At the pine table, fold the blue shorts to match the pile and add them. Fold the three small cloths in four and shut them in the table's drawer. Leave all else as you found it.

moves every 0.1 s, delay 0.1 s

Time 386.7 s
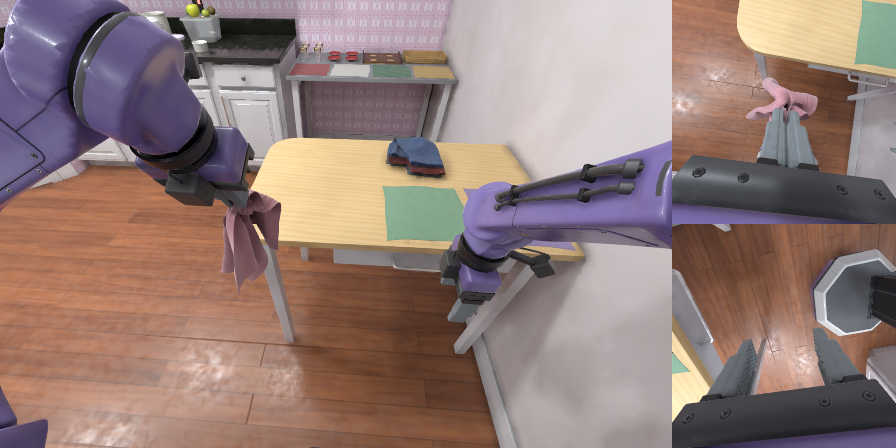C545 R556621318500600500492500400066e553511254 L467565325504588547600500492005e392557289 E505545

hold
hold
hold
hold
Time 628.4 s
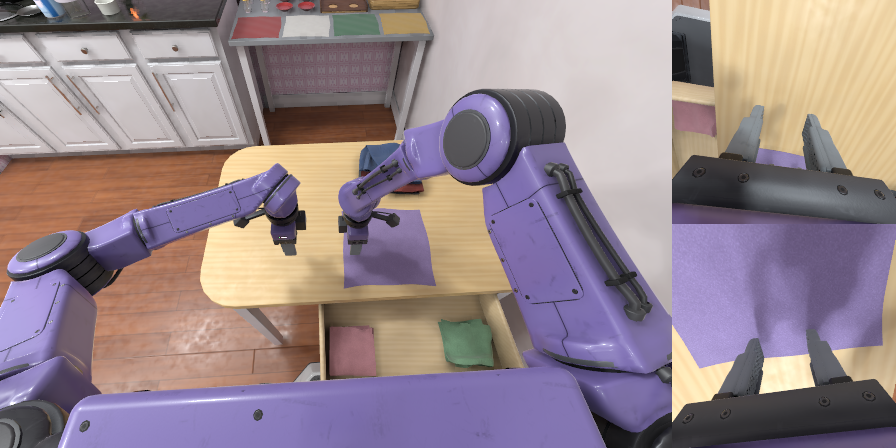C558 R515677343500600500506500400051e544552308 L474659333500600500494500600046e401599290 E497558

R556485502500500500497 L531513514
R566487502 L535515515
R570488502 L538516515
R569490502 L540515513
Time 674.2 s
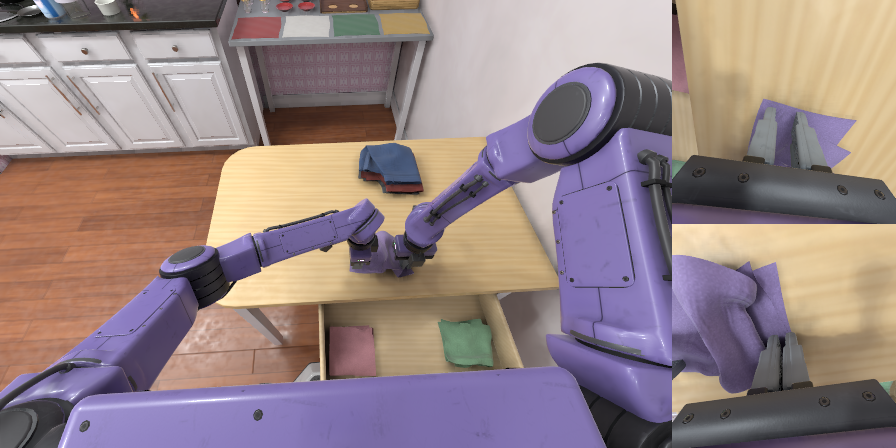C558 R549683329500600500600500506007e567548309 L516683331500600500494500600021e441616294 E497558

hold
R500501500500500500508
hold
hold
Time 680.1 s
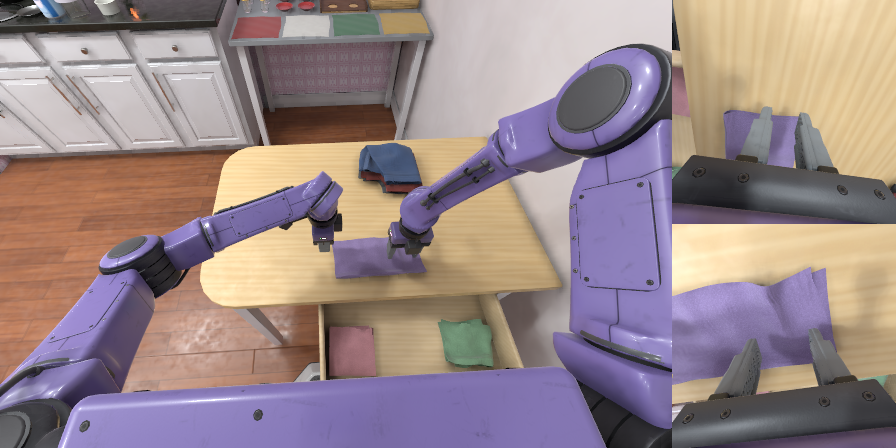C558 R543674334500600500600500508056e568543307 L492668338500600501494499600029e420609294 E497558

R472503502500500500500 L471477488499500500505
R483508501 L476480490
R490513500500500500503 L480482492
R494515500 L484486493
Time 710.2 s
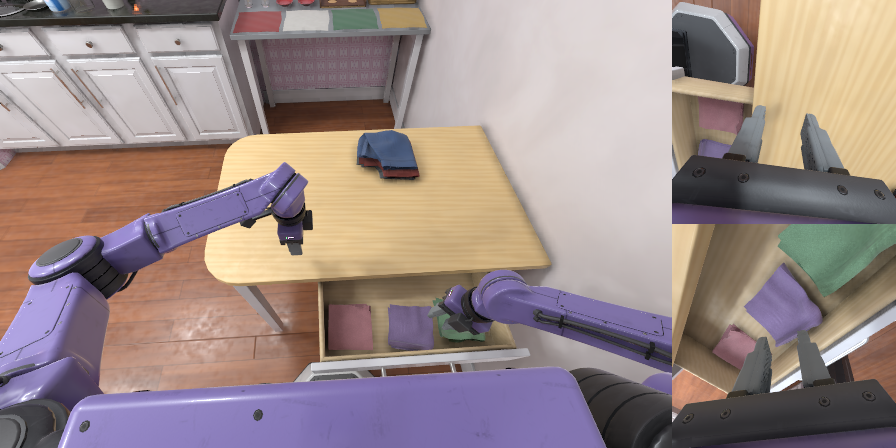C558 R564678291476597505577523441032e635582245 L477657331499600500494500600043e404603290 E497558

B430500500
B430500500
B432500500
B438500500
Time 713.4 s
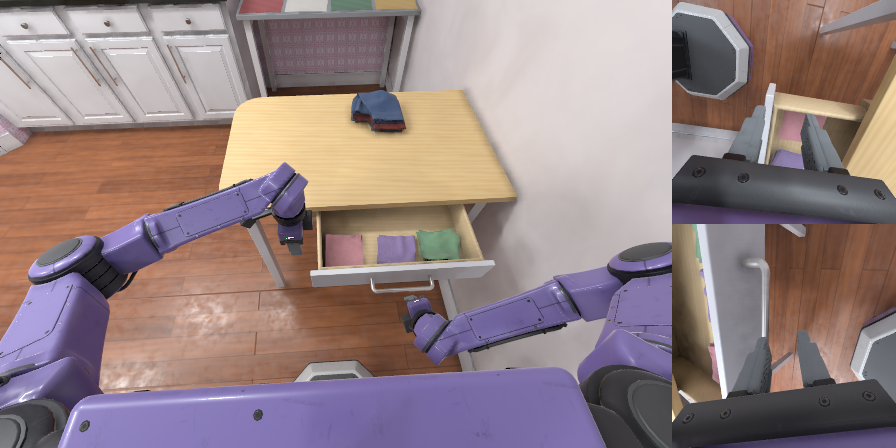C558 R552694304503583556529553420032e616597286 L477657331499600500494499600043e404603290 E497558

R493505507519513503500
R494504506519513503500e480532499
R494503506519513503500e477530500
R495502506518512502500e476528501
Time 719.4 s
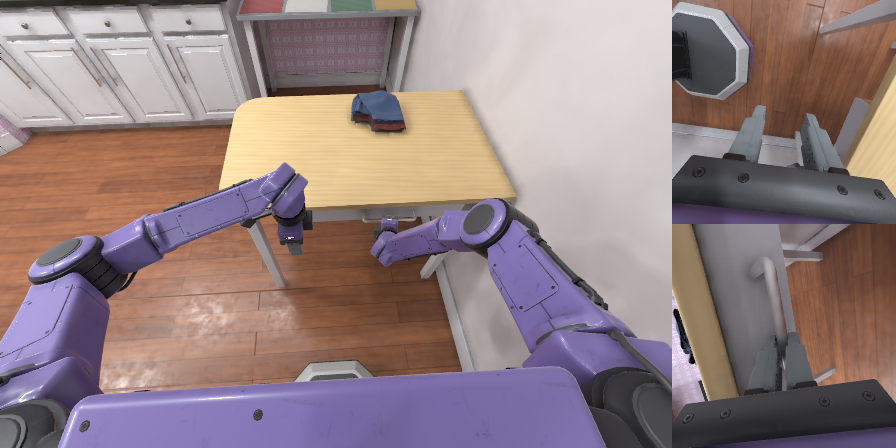C558 R547705382519555581504582443012e569602309 L477657332499600501494499600043e404603290 E497558

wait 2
R502498510
R502498511
R502498513
R502498514
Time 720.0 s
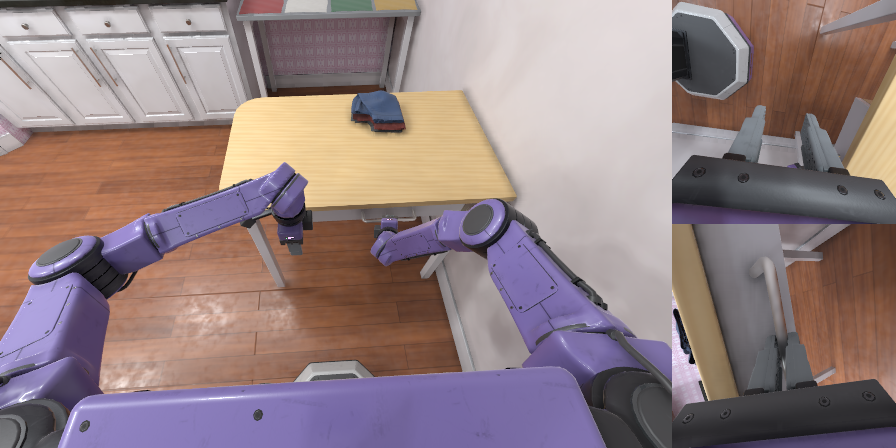C558 R547705382519555581504582443012e568602309 L477656332499600501494499600043e404603291 E497558

hold
hold
hold
R503498508
R503498502502500501518
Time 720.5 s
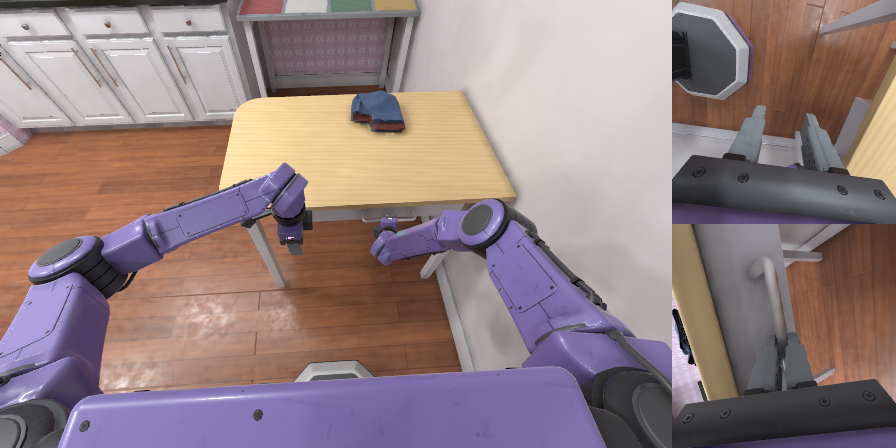C558 R547705382519556581504582443012e568602310 L477656332499600501494499600043e404603291 E497558

R503498500
Re506501499
R500500494
hold
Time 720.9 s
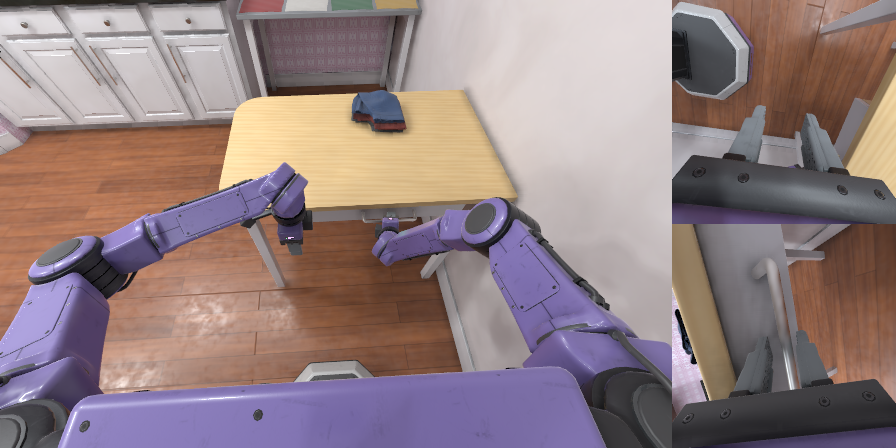C558 R548704381519555582504583444030e569601308 L477657331499600500494500600043e404603289 E497558

R499496494
R498493490
R495487481500501500503
R493482471500501500520
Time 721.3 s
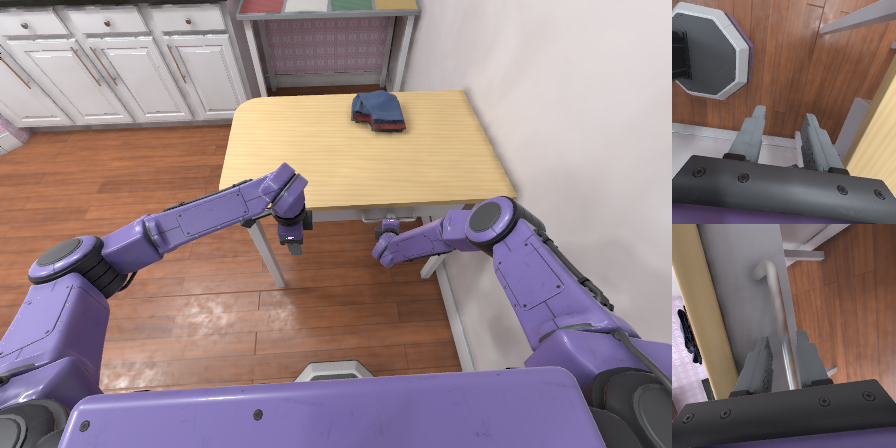C558 R547703379519554582503583444031e571601308 L477657331499600500494500600043e404603290 E497558

R491476461
R491473454500500500520e521480503
R490473450e521483501
R491474448500500500510e521487499
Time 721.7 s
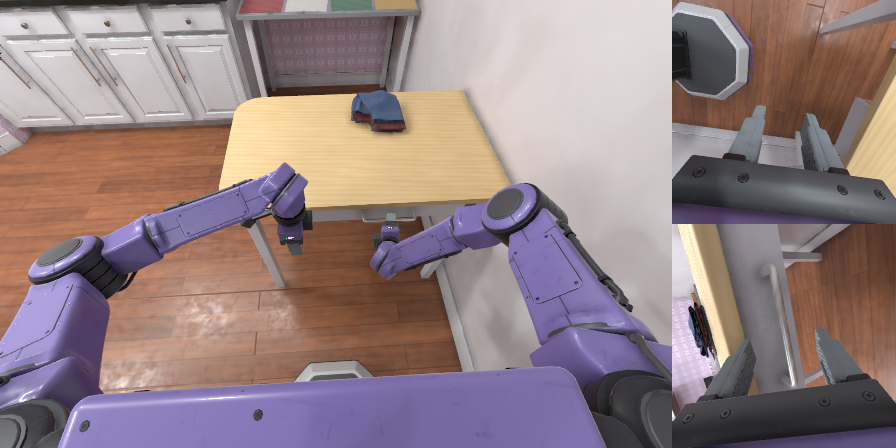C558 R545695367519555582503583444070e575594310 L477657331499600500494500600043e404603290 E497558

R492478452e516492498
R494482459e512496498
R496489473e508499498
hold
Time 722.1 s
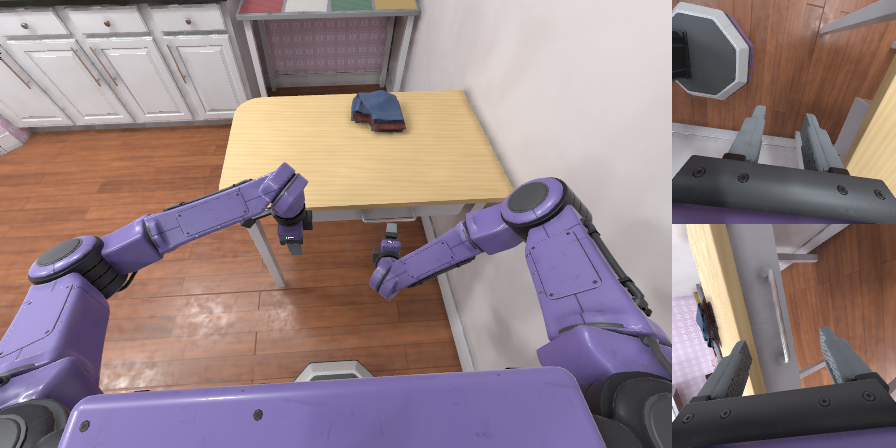C558 R542688353519555582503583444080e581591310 L477657331499600500494499600043e404603290 E497558

hold
R500500499
hold
hold
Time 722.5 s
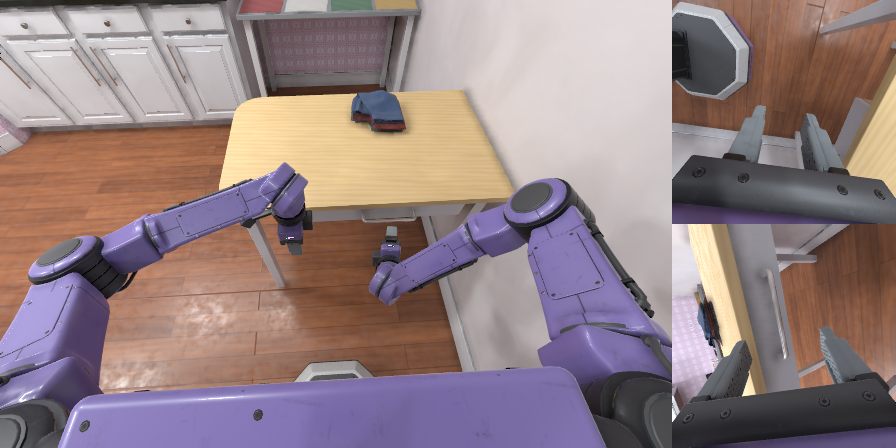C558 R542688350519554582503583444080e582591309 L477657331499600500494499600043e404603290 E497558

hold
hold
hold
hold
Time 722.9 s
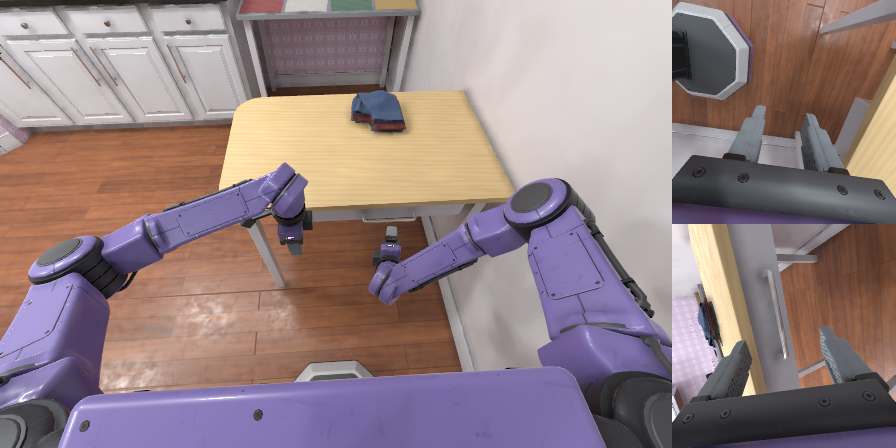C558 R542688350519554582503583444080e582591309 L477657331499600500494499600043e404603290 E497558

hold
hold
hold
hold
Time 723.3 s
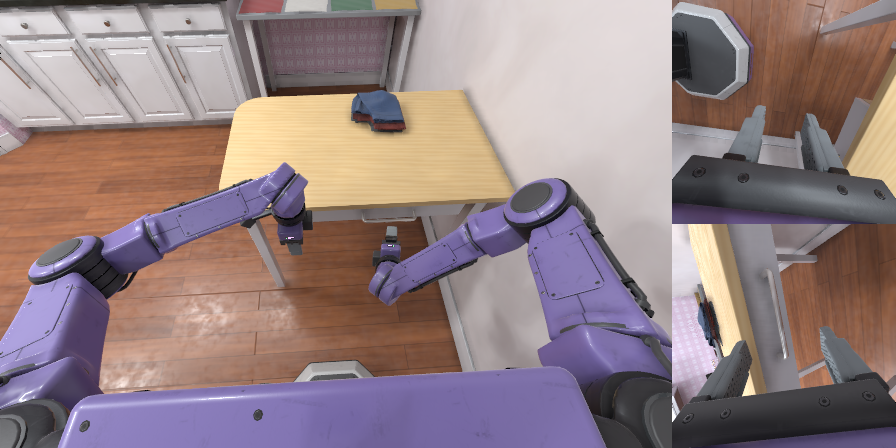C558 R542688350519554582503583444080e582591309 L477657331499600500494500600043e404603290 E497558

done
